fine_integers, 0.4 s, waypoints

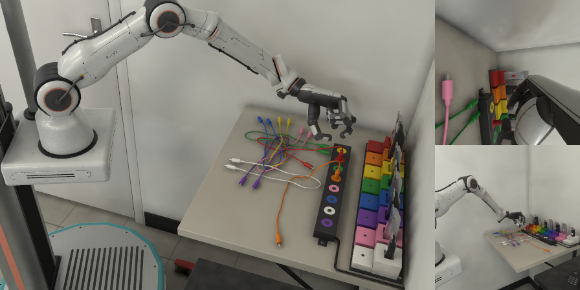R 880 -18 76, 17 -73 -66, 98 5 20, 10, tips 24 44 155, 25 89 157, 9 62 101, -14 58 88, -31 56 80. Base. Camera 392 -1119 919, 8 79 -61, 100 -9 2
88014,-1755,7579,16968,16275,-5448,1038,2353,4411,15465,2483,8946,15711,868,6213,10058,-1421,5802,8844,-3107,5648,7986,0,0,0

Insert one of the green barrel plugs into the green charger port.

86802,-1449,9079,21651,14459,-2632,978,2366,4436,15467,2485,8916,15660,861,6212,10507,-1417,5799,9279,-3010,5608,8336,4,-3,2
